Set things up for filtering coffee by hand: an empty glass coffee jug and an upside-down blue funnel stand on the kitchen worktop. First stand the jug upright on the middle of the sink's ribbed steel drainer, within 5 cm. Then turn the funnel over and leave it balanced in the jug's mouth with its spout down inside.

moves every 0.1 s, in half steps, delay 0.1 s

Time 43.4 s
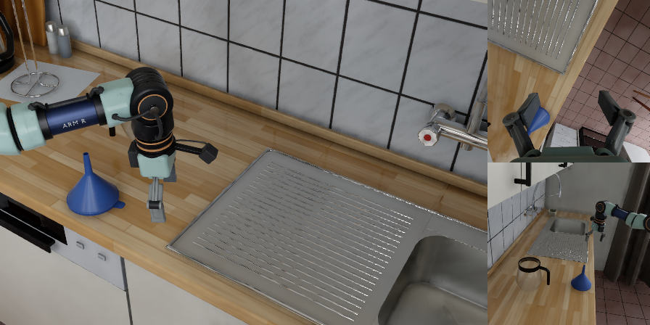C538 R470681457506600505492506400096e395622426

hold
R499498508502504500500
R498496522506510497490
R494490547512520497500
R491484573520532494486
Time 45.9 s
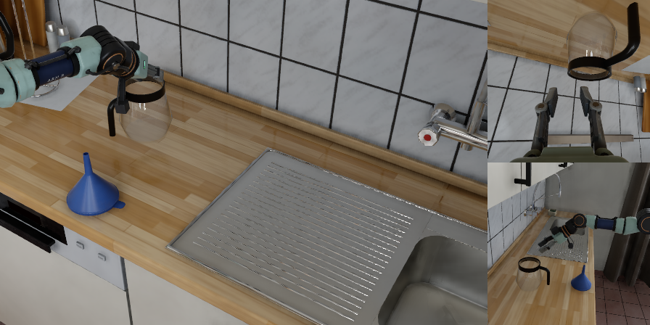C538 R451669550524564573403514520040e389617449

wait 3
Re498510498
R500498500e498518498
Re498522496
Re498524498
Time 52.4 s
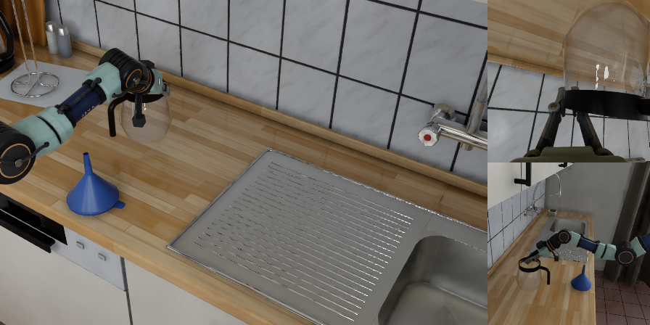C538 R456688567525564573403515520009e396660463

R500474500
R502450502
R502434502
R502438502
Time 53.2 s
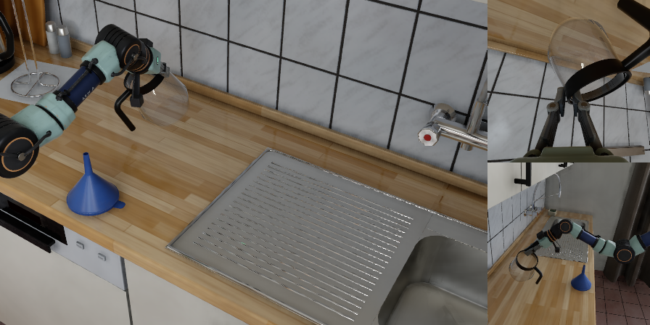C538 R455675567524564573403515520011e398658465

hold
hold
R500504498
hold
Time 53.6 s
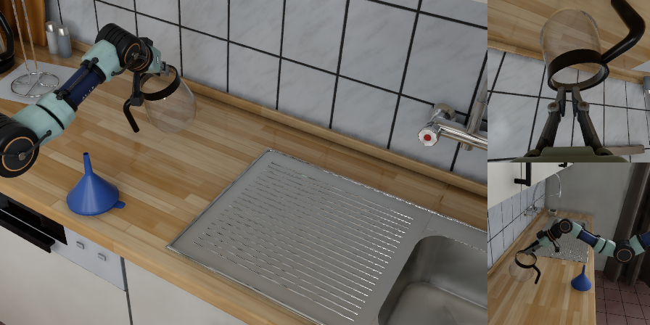C538 R456675567524564573403514520006e398658465

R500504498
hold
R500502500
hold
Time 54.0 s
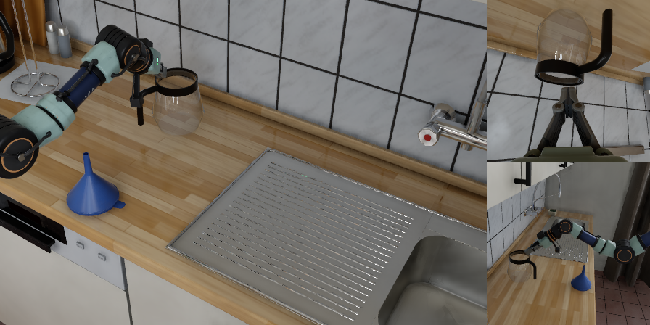C538 R456675567524564573403514520000e398658464

hold
hold
R512500497500504500540
R526500494500508500500
R541498490500512500500
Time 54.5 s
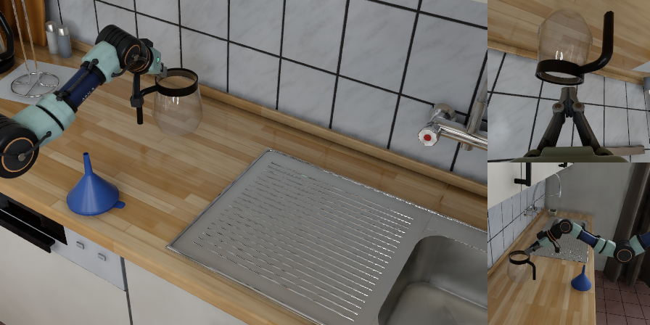C538 R457675566526564573403514522002e398657465

R547498490500514500500
R549498489500516500500
R545504492500514500500
R540510498500512500500
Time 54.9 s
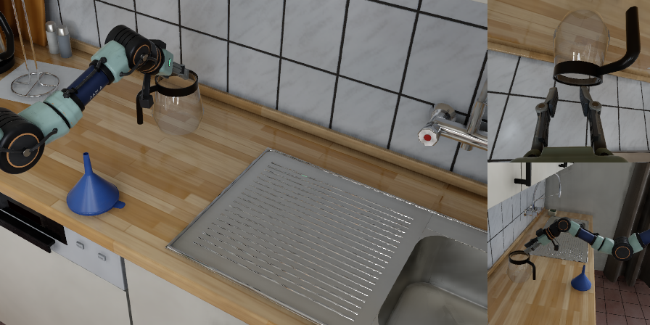C538 R466675565532564570406514531040e402654465

R535518505500510500500
R523528514500506500500
R518534522
R513538527
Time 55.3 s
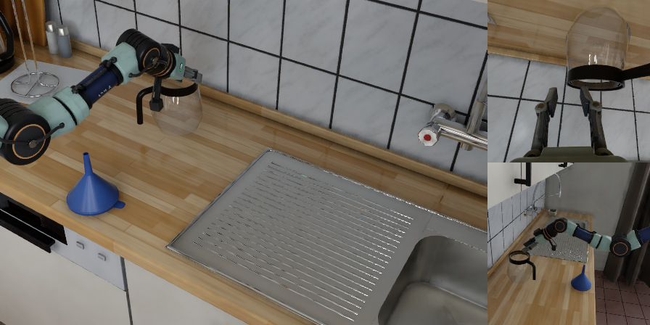C538 R473680566536564568408514536040e405650468

R511538529
R506534524
R506528518
R503516510
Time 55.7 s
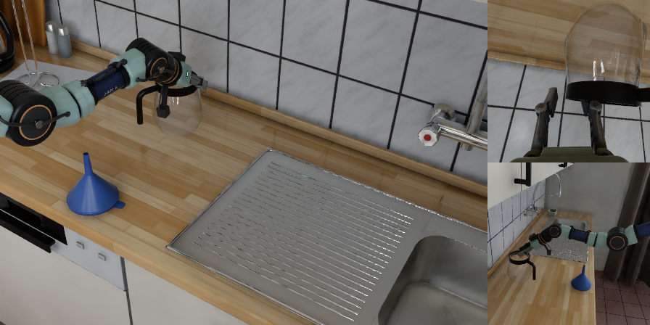C538 R475687572536564568408514536040e407642473

hold
hold
hold
hold
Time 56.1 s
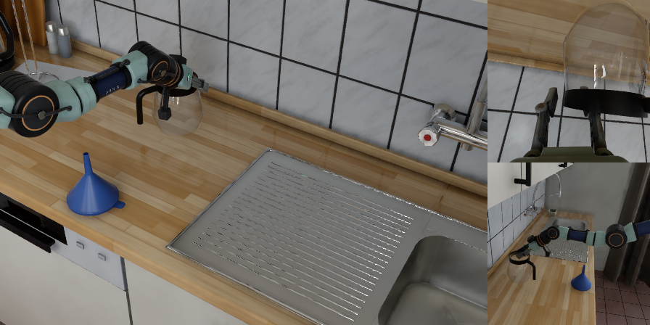C538 R475688572536564568408514536040e407641473

R500500500
hold
R500498500
R500496502
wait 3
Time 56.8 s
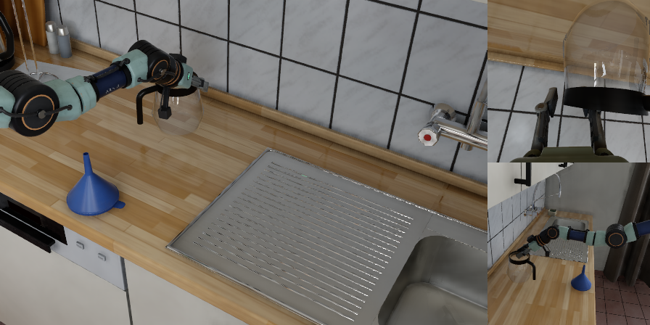C538 R475688573536564568408514536040e407641473

R500500500500500500460
hold
hold
hold
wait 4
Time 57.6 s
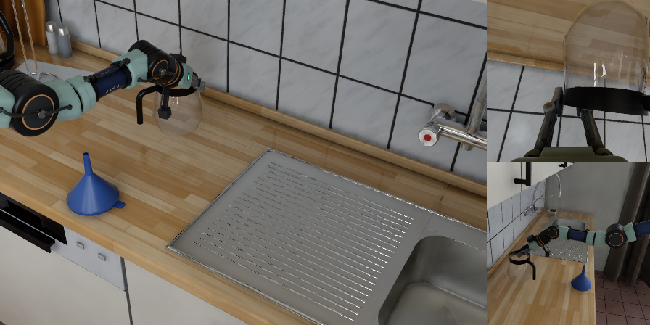C538 R475688573536564568408514536009e407641473

hold
hold
hold
hold
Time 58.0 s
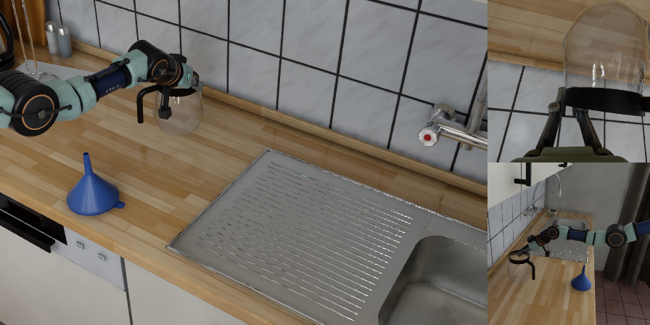C538 R476688573537564568408515536008e407641473

hold
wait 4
R498488500
R498474500
R500450502
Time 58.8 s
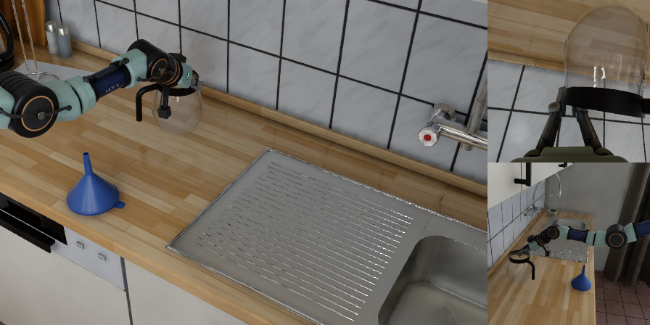C538 R475686573537564568408514536008e407642473

R502434502
R502438500
R500456500
R500480500
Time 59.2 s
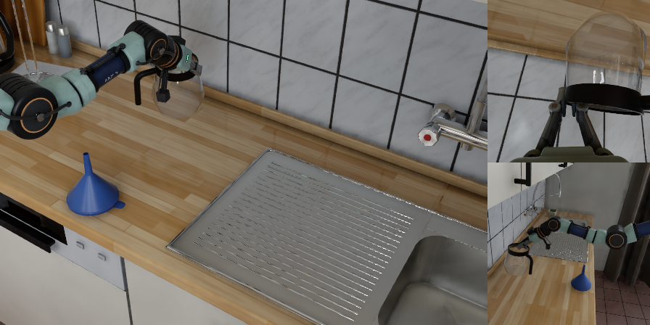C538 R475675572536564568408515536007e407642473

R500490502
hold
hold
hold
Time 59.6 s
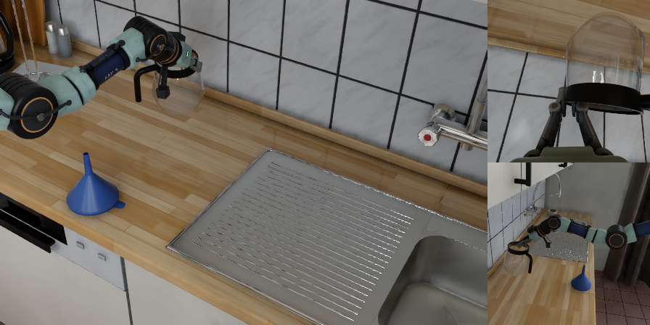C538 R475674573537564568408515536007e407642473

hold
R502498500
hold
R502498502
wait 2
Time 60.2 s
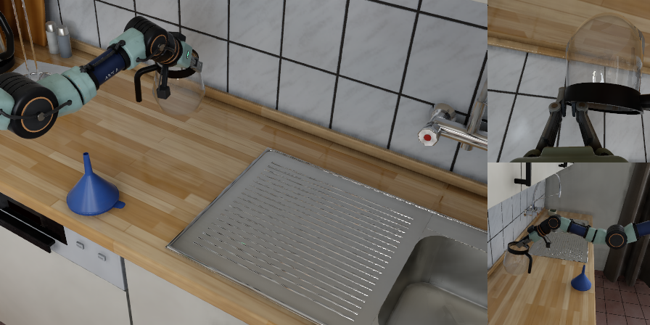C538 R475674573537564568408515536007e407642473

hold
B500494500
B500482500
B500468500
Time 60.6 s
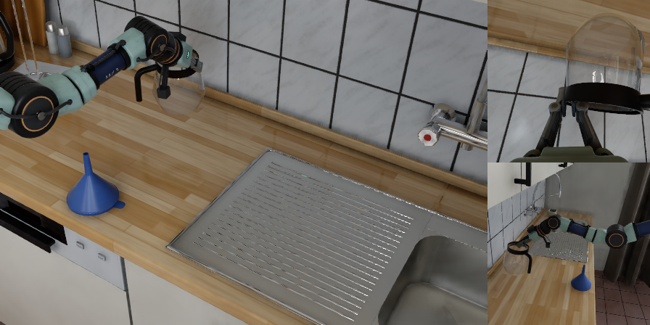C538 R477674572537564568408515536007e409642472

R506498495502500502500 B500457500
B500447500
B500439500
B500434500
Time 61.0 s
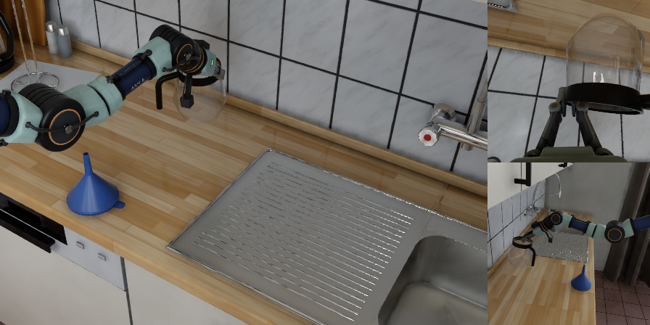C538 R495674561537563568408514536007e427642461

R502498500 B500432500
B500433500
B500437500
B500443500
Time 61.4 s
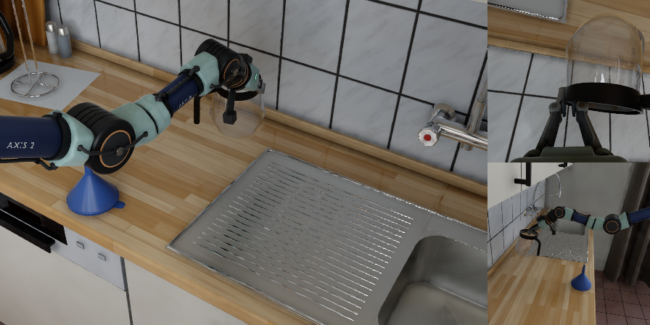C538 R519674546536563568408514536007e450642447

B500451500
B500463500
B500479500
hold
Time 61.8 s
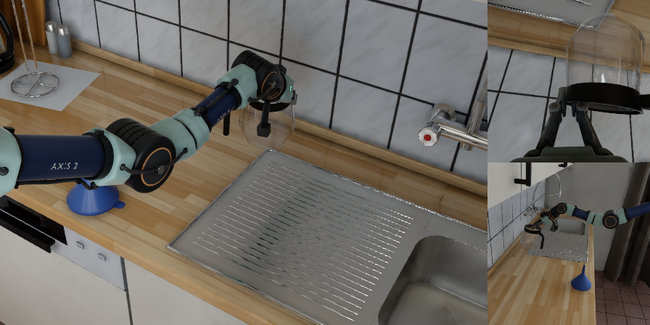C538 R533674537536564568408514536007e464642438

hold
hold
hold
hold
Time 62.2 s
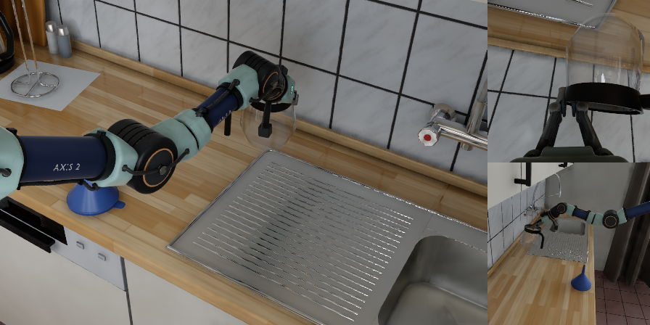C538 R532674538536564568408514536007e464642438

hold
R503498488500504502500
R508500473500508502500
R515504446500514502500
R523506424500518500500
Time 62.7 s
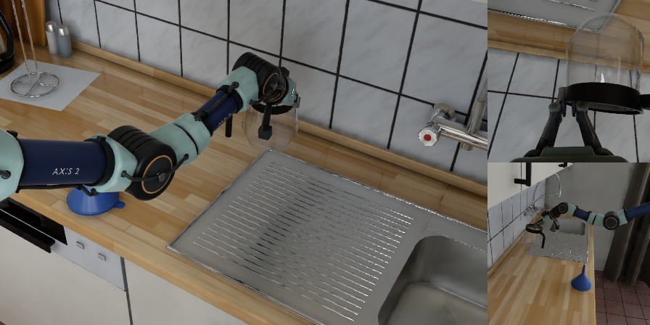C538 R534674533540564566410514541007e463646435

R527508403500524502500
R528510395500528502500
R530510395498528502500
R530510393498528502500
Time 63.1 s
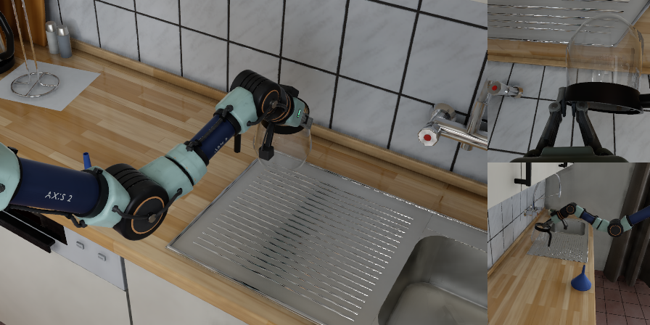C538 R540676512550565557418514556007e460658424

R532508393498528502500
R530508393500530500500
R532508393500530500500
R530510393498528502500
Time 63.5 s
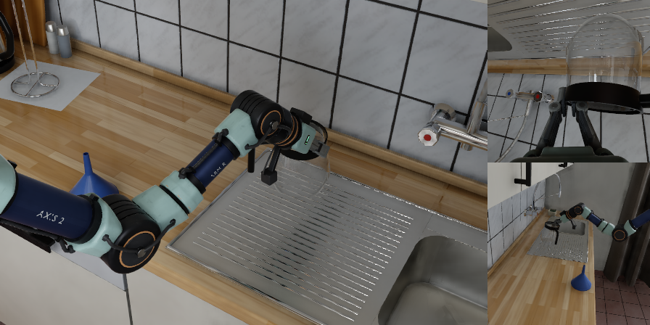C538 R546678490560565546431514571007e458666415

R529512401498526502500
R523516420498522500500
R513524451500514502500
R506528477
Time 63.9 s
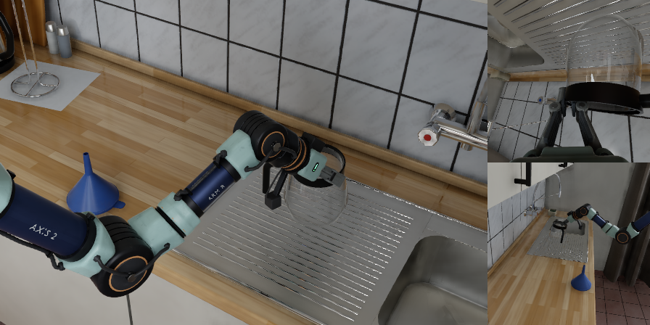C538 R551681473566566535442515580007e456669409

R502528496
R500524500
R500514500
hold
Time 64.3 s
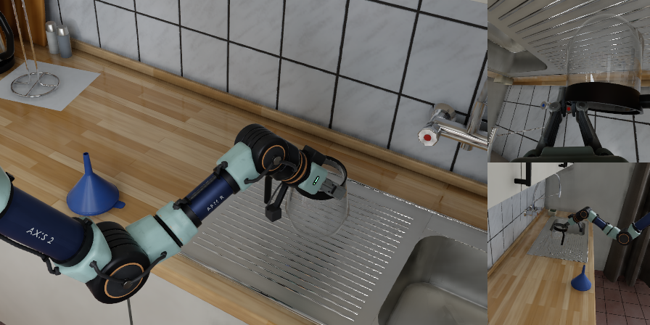C538 R552686473566567535442514580007e455670408

hold
R498506500500500498525
hold
hold
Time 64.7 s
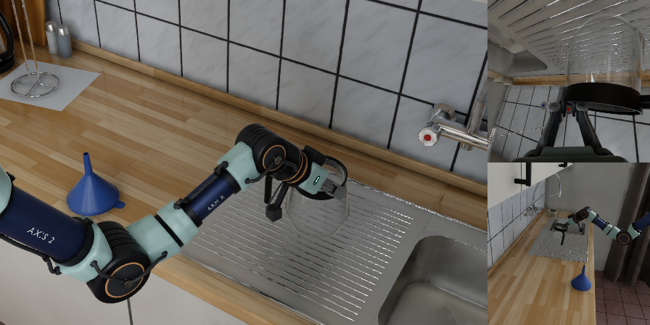C538 R552686473566566535442515580014e455670408

hold
hold
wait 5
R498500500
hold
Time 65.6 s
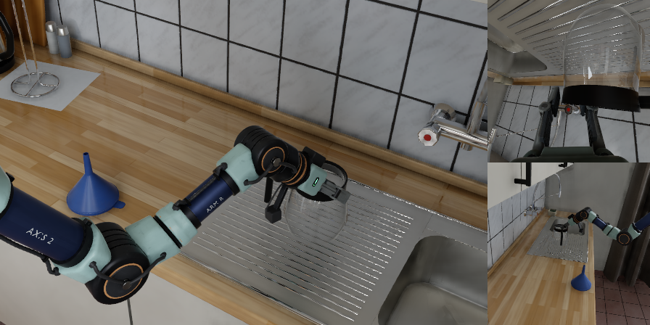C538 R551686473566566535442515580032e455671408

hold
hold
R496490498
R491474495
R483452492
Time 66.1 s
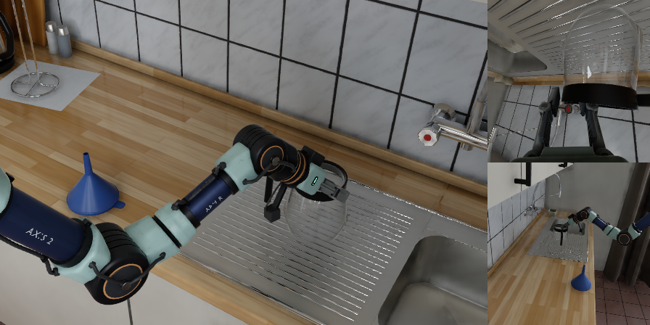C538 R550684472566566535442515580032e455671407

R473436489500498500500
R449442495500490502500
R428460501500478502500
R406482507500468504500
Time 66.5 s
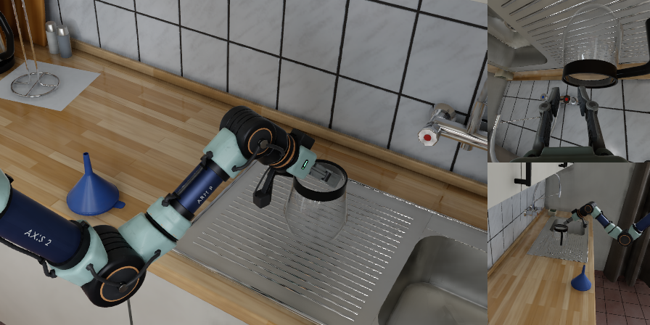C538 R541673471563566540437514576032e452673406

R394496510501460506500
R389502512501456506500
R389504512501456506500
R387504513501456506500
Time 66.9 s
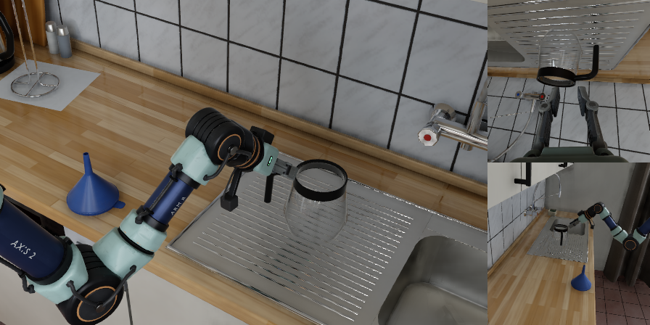C538 R519673472547568556417512555032e443678400

R385506513501456506500
R387512513501456506500
R387518513501456506503
R388522511501456506500
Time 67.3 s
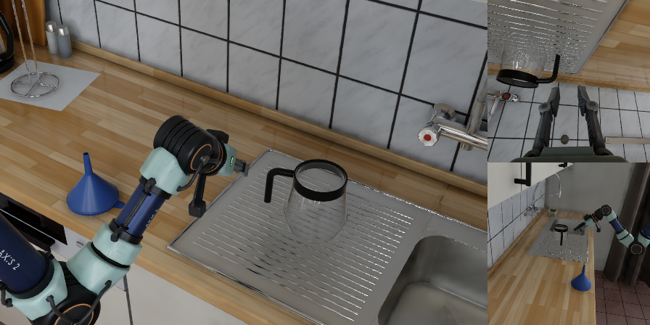C538 R496675474527569567405509529033e435681394

R388528511501456506500
R388534511501456506500
R388538511501456508500
R390538510501458508500
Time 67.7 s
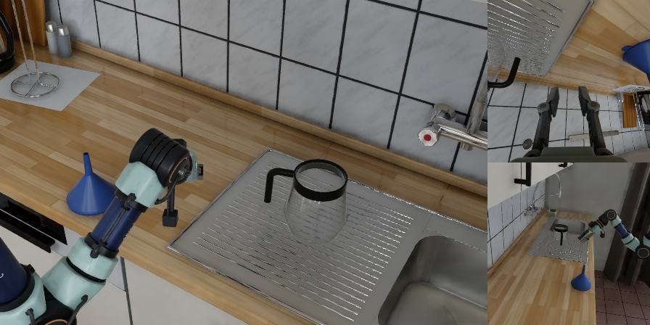C538 R473681475504570572400506500035e427683388

R390538510501458506504
R390536508503458506500
R390536508503458506500
R398536508501460506500
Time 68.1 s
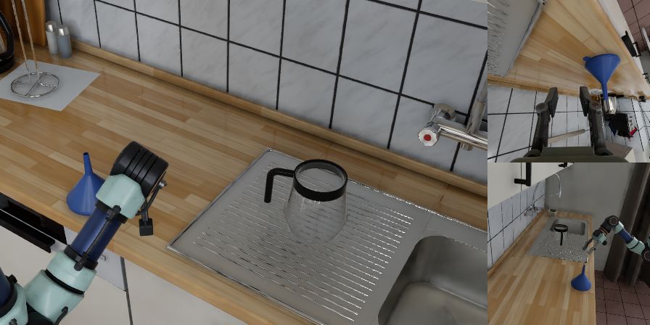C538 R451688477481569570404503472039e420684383

R410532506501464506500
R432522504500472504500
R456514502500484502500
R480508502500492502500
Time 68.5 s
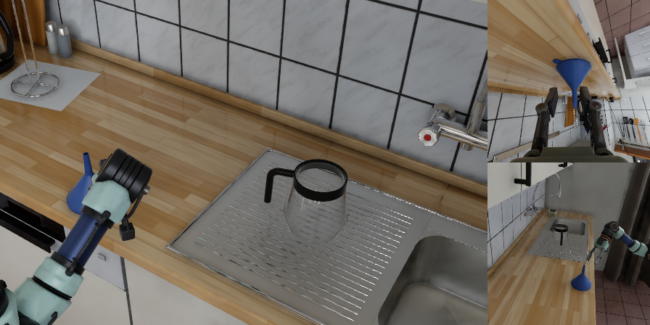C538 R437693477467568565411501454039e418684380

hold
R500500500
hold
hold
R495500509
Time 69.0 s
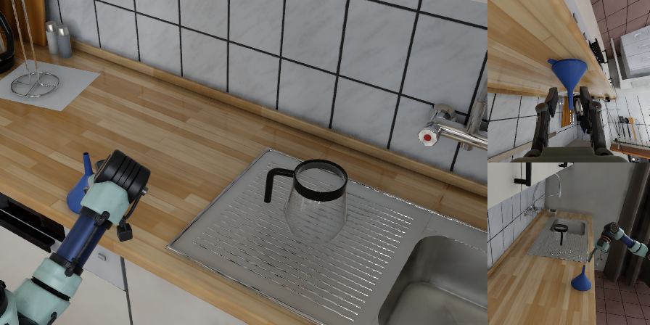C538 R436694477466568565412500453039e418684380

R488502521
R476504542500498500500
R467506557
R462506566
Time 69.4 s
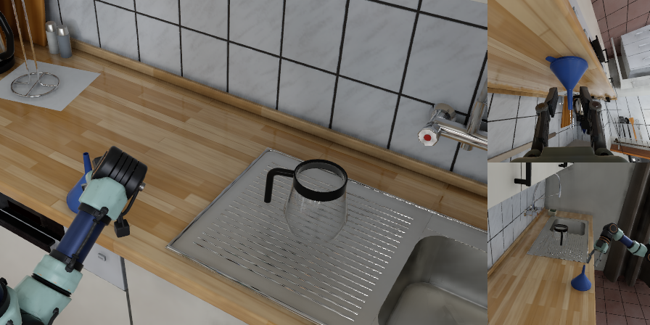C538 R433695483465568564412500452039e420684384

R464506564
R467504557
R473502551
R479504538
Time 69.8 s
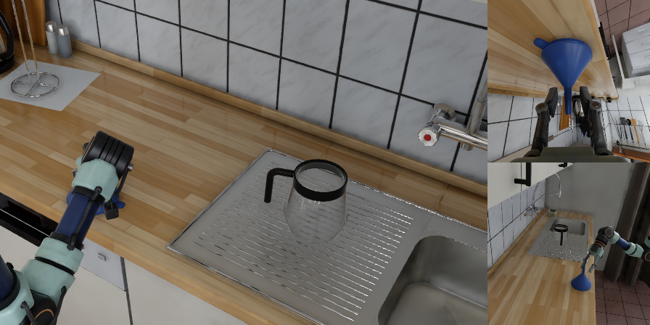C538 R425696496465568564412500452039e422683392

R487502527
R493500515
hold
hold
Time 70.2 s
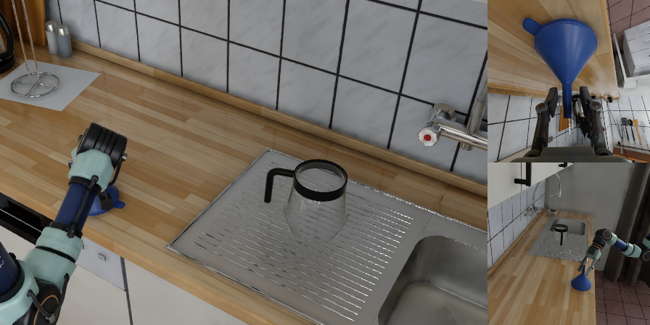C538 R422696501465568564412500452039e422683395

hold
hold
R500500500500500500461
hold
hold
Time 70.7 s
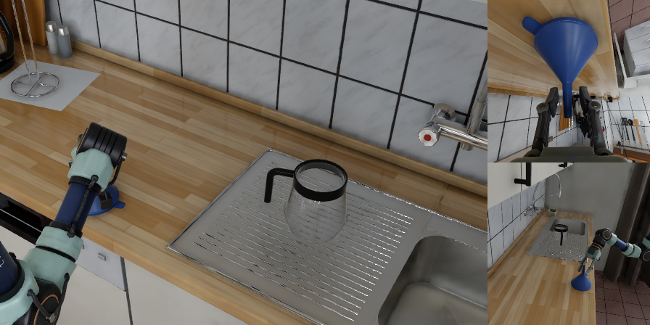C538 R422696501465568564412500452027e422683395

hold
hold
hold
hold
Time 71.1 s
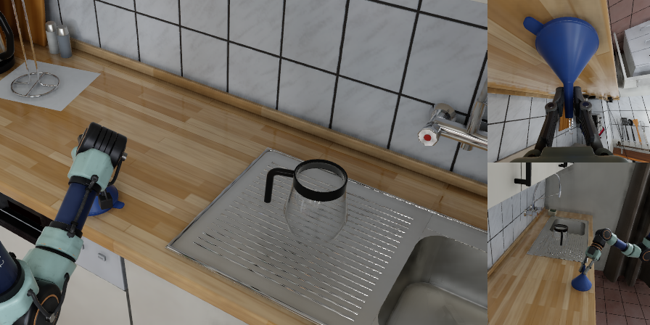C538 R422696501465568564412500452016e422683395

hold
R508482499
R518464496500502500500
R540446494500510500500
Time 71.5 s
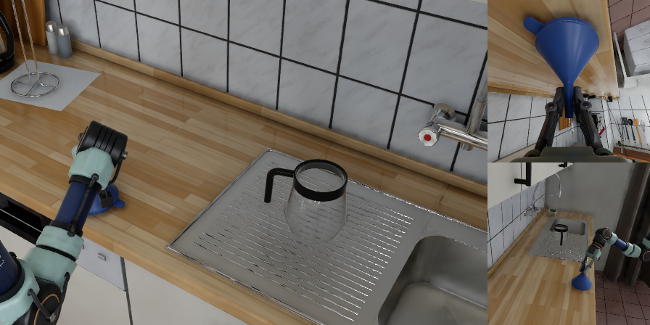C538 R424692501465568565412500453016e423683396

R560438492498518500500
R581436490498530500500
R595442489500540500500
R599446485500544500500
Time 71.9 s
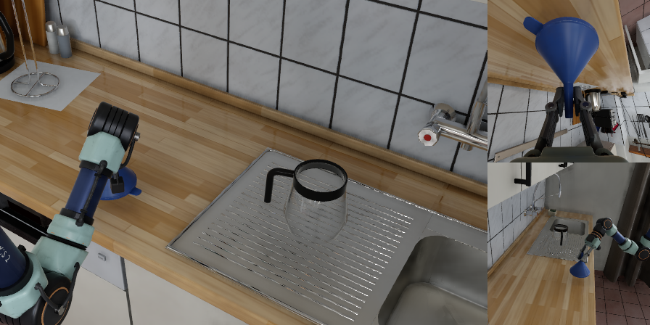C538 R439680499478568570405500470016e426682399

R603446484500546500500
R601446486500546498500
R601446486500546498500
R603444484500546500500
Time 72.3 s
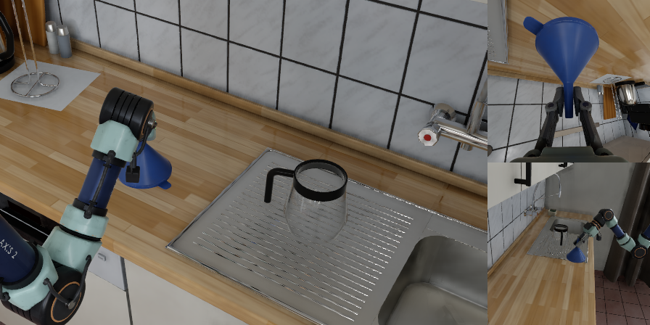C538 R459669496501568573400500501016e431680403

R605446484500546500500
R603448484500546498500
R605452484498548498500
R607460484500548498500
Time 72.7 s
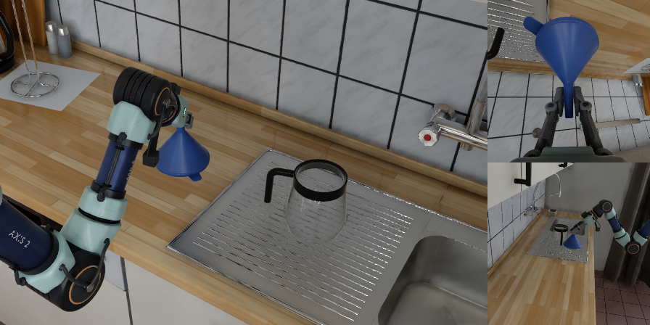C538 R480659493523568569405500532016e438676410

R609470482500548500500
R613482479500550498500
R615490479500550498500
R615498479500550498500
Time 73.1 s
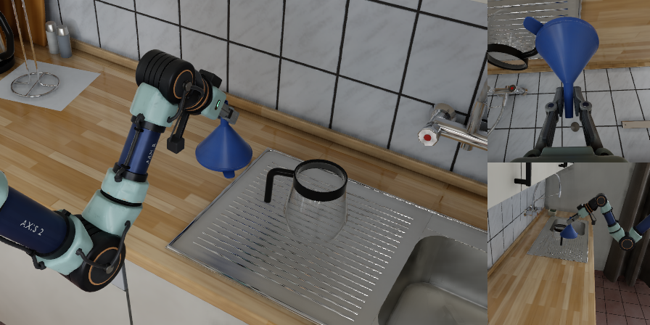C538 R503654490545569558421500562016e446671415

R613502479500550498500
R617504479500550498500
R611504480500548498500
R605504480500546498500
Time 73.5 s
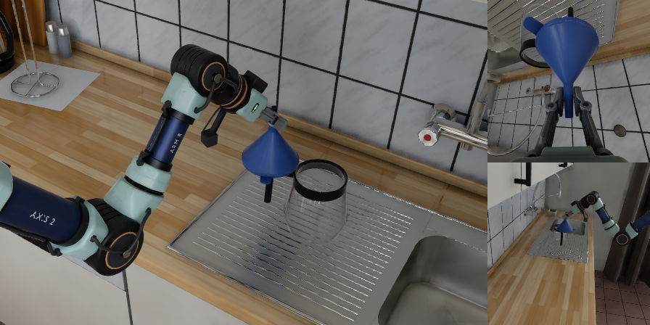C538 R526655486561569539446500584016e453666420

R595502481500542498500
R571502485500532498500
R543500490500520498500
R518502496
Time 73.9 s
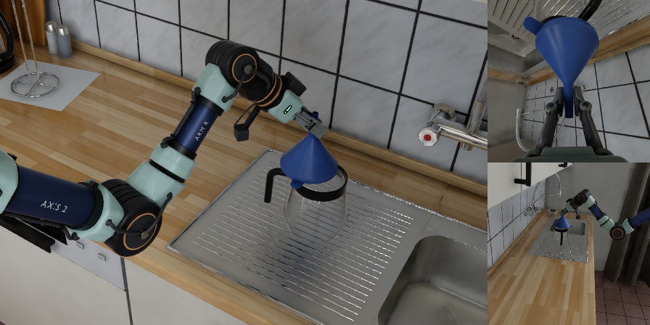C538 R541656483569568524467500594016e459660423

hold
hold
R500500500
hold
R500506500
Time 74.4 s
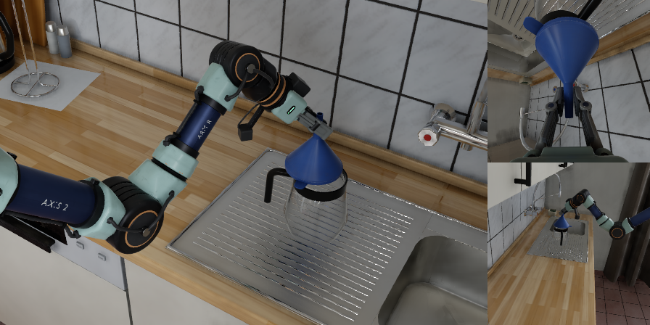C538 R542656483570568523468500595016e459660423

R500512500
R500520500
R500522500
R500522500
